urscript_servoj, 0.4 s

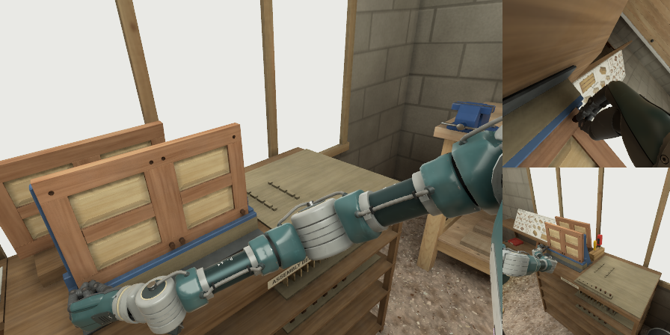R joints 53 -1 -76 55 -30 -36 -16, 743 133 91, 95 -31 -2, 28 90 -33, 0, tips 14 40 124, 23 46 124, 6 49 125, -10 41 60, -22 41 54. Torso joints 710. Base. Camera 175 296 567, 53 -73 -43, -83 -55 -8
servoj([0.9310, -0.0110, -1.3182, 0.9632, -0.5268, -0.6323, -0.2714])
rq_move(255)
set_thumb([0.014, 0.040, 0.124])
set_index([0.023, 0.046, 0.124])
set_middle([0.006, 0.049, 0.125])
set_ring([-0.010, 0.041, 0.060])
set_little([-0.022, 0.041, 0.054])
set_torso([0.710])
set_base([0.000, 0.000, 0.0000])

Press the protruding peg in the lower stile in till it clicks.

servoj([0.9195, -0.0029, -1.3167, 0.9996, -0.5388, -0.6711, -0.2831])
set_thumb([0.015, 0.043, 0.123])
set_index([0.024, 0.049, 0.125])
set_middle([0.006, 0.049, 0.124])
set_little([-0.021, 0.041, 0.054])
set_base([0.001, 0.000, -0.0034])
